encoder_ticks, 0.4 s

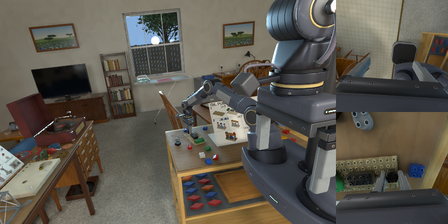R joints 69 55 -1 48 -8 58 -77, 262 -756 33, 0 0 -100, 18 -98 0, 30. L joints -1 -2 9 88 -19 98 8, 352 273 462, 0 0 -100, 0 -100 0, 110. Torso joints 577. Base. Camera 573 503 661, -12 -94 -33, -98 16 -11
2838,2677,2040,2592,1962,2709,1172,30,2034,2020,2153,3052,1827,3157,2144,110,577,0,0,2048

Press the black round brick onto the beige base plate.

2837,2672,2040,2600,1962,2705,1172,48,2034,2020,2153,3051,1827,3159,2144,110,577,0,0,2048
